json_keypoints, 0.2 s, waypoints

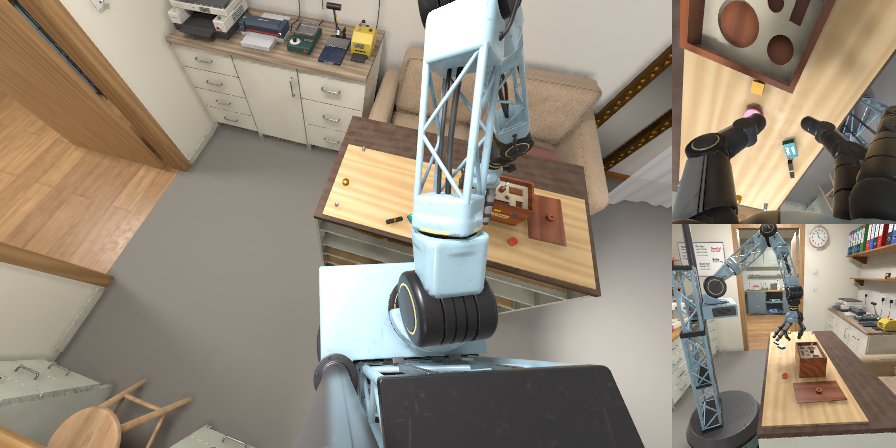R 487 -305 149, 0 0 -100, -100 0 0, 47, tips 0 -37 176, 30 125 157, 0 34 178, -30 124 157. Camera 1 201 951, 43 -2 -90, -5 -100 0
{"arm": {"points": [486.9, -304.5, 268.9, 520.7, -304.7, 148.9, 453.5, -304.8, 148.9], "thumb": [0.0, -36.8, 175.5], "index": [30.3, 124.5, 157.2], "middle": [0.0, 33.7, 178.4], "ring": [-30.3, 123.9, 157.0]}}

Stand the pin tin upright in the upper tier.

{"arm": {"points": [475.8, -244.9, 246.8, 509.2, -241.0, 126.8, 442.7, -249.2, 126.8], "thumb": [0.0, -37.3, 175.5], "index": [30.3, 123.5, 157.4], "middle": [0.0, 33.8, 178.4], "ring": [-30.3, 124.2, 156.7]}}
